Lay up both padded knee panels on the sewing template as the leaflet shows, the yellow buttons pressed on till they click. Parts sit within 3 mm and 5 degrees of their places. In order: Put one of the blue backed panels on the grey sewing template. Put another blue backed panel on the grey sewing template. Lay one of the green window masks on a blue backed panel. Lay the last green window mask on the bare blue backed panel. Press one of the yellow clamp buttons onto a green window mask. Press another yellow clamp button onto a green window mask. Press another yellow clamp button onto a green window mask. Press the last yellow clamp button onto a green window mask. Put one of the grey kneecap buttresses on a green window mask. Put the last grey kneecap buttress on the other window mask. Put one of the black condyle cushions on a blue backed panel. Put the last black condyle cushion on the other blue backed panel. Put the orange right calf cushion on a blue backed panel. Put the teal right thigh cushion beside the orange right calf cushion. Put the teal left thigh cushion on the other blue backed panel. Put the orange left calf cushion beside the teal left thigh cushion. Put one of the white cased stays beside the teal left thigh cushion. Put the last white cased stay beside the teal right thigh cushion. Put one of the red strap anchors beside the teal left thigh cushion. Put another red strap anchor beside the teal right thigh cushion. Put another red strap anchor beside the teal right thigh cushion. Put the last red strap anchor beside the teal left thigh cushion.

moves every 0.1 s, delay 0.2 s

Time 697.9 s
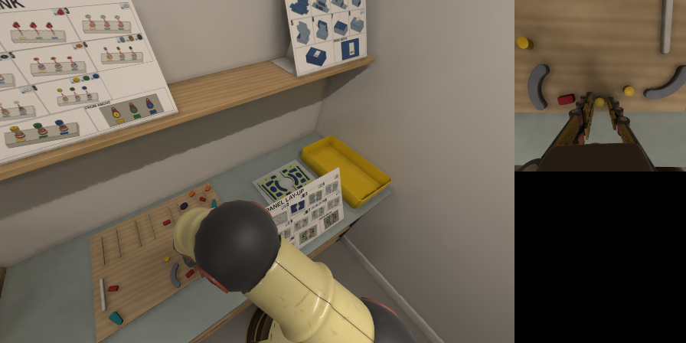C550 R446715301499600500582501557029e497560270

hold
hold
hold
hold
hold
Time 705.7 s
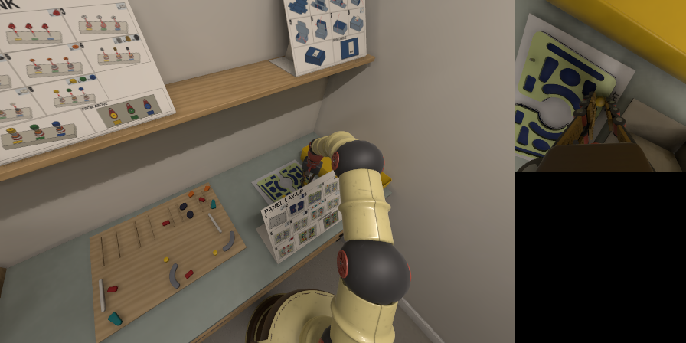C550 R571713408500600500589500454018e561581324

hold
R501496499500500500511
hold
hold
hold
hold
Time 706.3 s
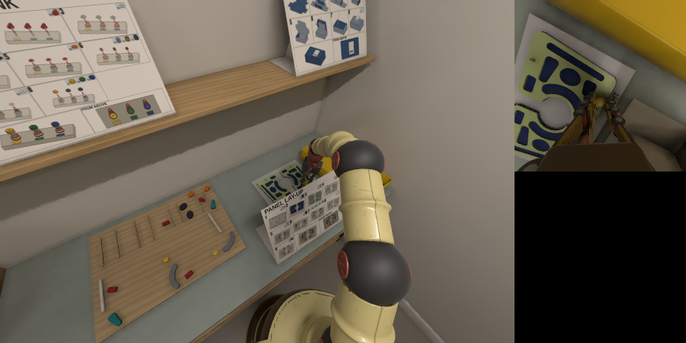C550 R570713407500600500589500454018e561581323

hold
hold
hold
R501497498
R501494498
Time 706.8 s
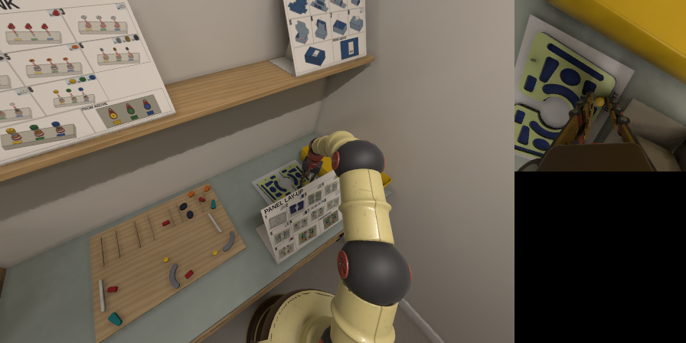C550 R571712408500600500589500454029e561581323

R501489498
R500485499
R494481497500499500500
R483480492500498500500
R469481486500496500500
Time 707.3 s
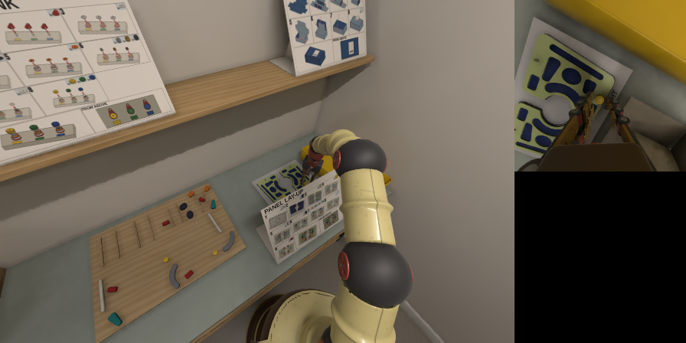C550 R571709407500600500589500454029e561579322

R457484482500494500500
R450487478500492500500
R445489476500491500500
R442490474499491501500
R441491473499491501500
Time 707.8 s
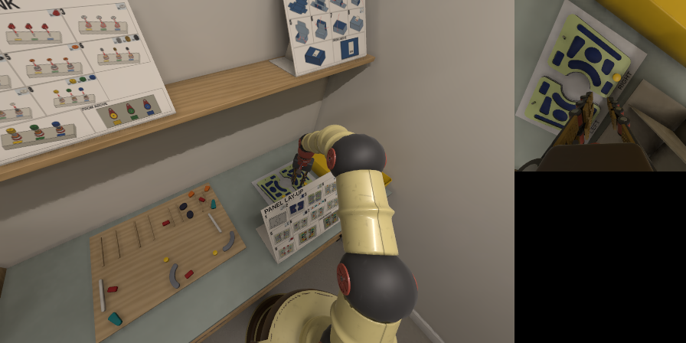C550 R553701401500600501592500462029e552570315

R441494472499491501500
R442494471500490501500
R442494470500490501500
R442495470500490501500
R442496470499489500500
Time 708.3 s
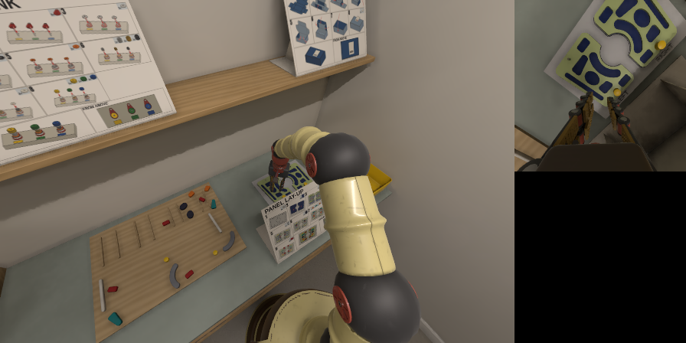C550 R523698387500600501597500478029e538562306

R443497469499489500500
R443497469499489501500
R443497468500489501500
R443497467500489501500
R444498466499489501500
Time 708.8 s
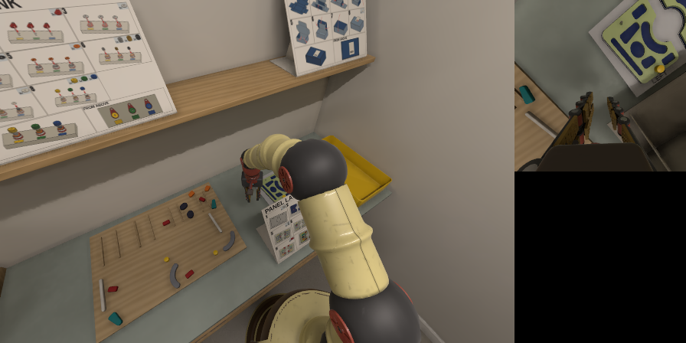C550 R493696371501600500600499497029e524559298

R444499466499489501500
R444500466500489501500
R445500465500489501500
R445500465499489501500
R445500464499489501500
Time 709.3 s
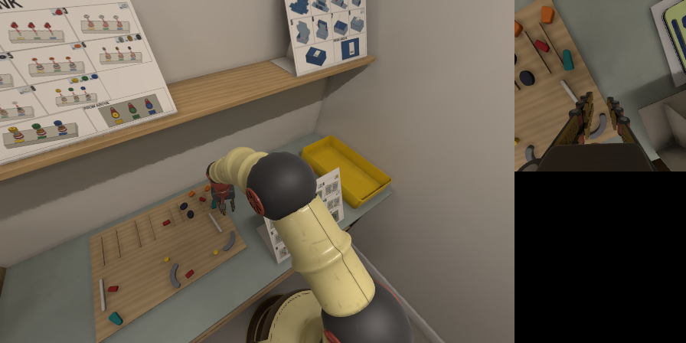C550 R464697354501600501599499517029e510559290

R445501464500489502500
R446502463500490502500
R447503462499490501500
R448505462499490501500
R448506462500490501500
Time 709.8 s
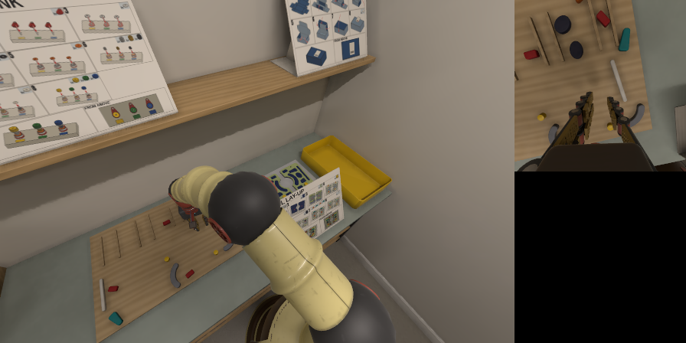C550 R435698336500600501593499536029e497562282

R450507463500491501500
R455508465500491501500
R463509470499493501500
R470509476499495501500
R479509484500496501500
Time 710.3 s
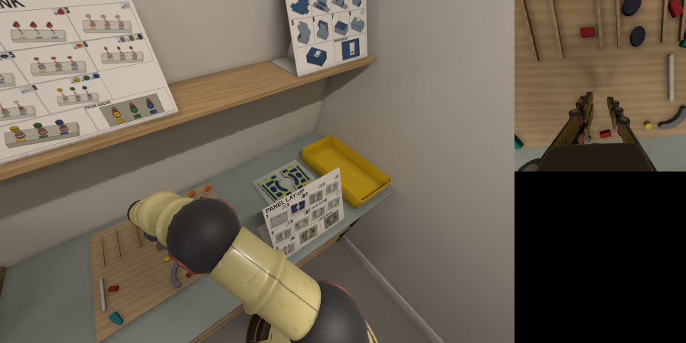C550 R409702317501600501586499551029e482570275

R488510490
R496507495500499501500
hold
R501499499
hold
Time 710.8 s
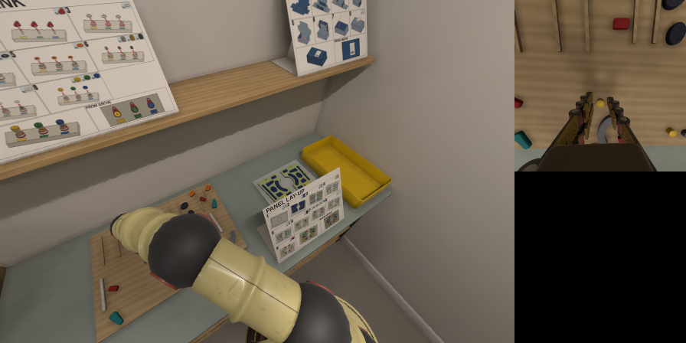C550 R399707309501600500582499557029e475576272

hold
hold
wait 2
R504501494
R507504490
R508506489
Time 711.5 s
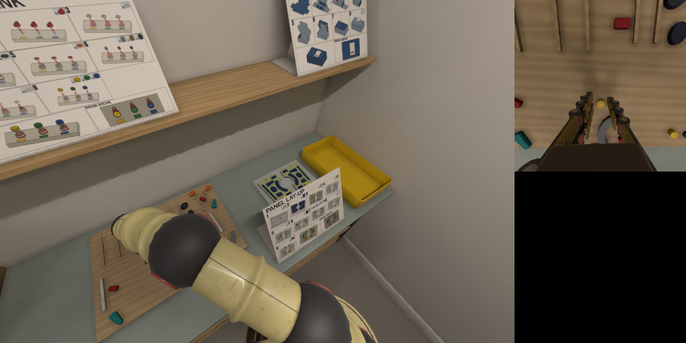C550 R399707309500600500582500557029e475575272

R506506493500500501500
R503508496
R502509498
R501508499
R501504499
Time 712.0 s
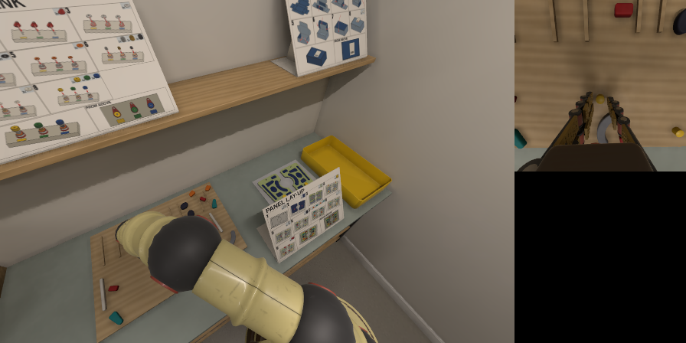C550 R401711306499600500582500557029e475576271

R501502499
hold
hold
R501499499
hold
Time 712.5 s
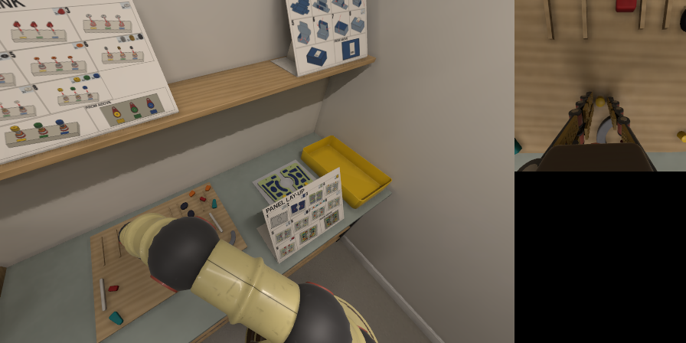C550 R402715306499600500582500557029e475577272

hold
hold
R501498499500500500480
hold
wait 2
R500498498
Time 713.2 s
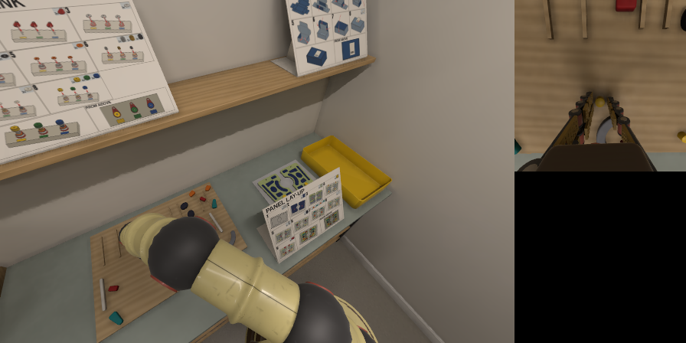C550 R402715306500600500582500557029e474578272

hold
hold
hold
R501497499
R501495499
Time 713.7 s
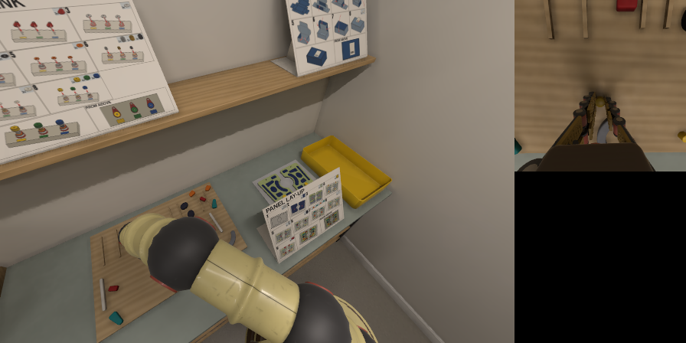C550 R401715306500600500582500557018e474578272

R501491499
R502487500
R504483502
R511480509500502500500
R519479517500504500500
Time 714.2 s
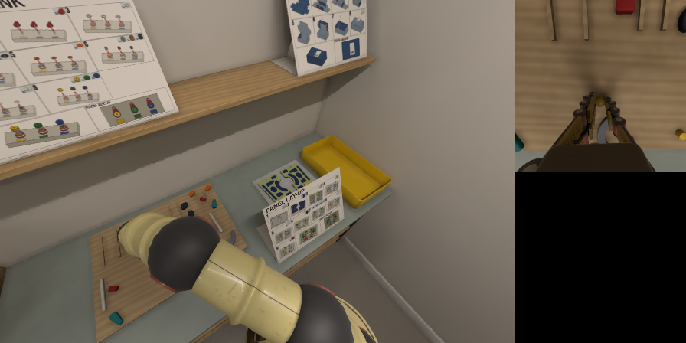C550 R402712306499600500582500557018e475576271

R529480527500507500500
R536482534500509499500
R542485539500510499500
R545487542500510499500
R547489544500511499500
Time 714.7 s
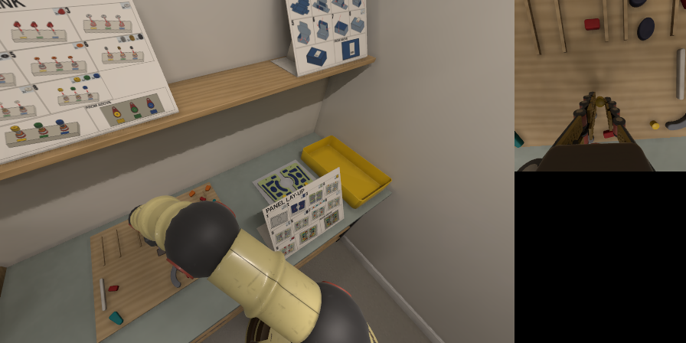C550 R413703317499600500587501549018e484568276

R547490544501512499500
R547492544501512499500
R547493544501511499500
R548495545501511499500
R548496545501512500500
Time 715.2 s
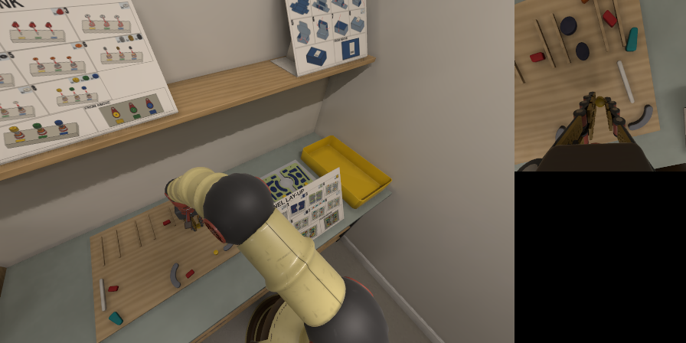C550 R438698342499600499596501528018e499563287

R547497545501512500500
R547497544501511499500
R548498544501511499500
R547498545501511499500
R547500544500511499500
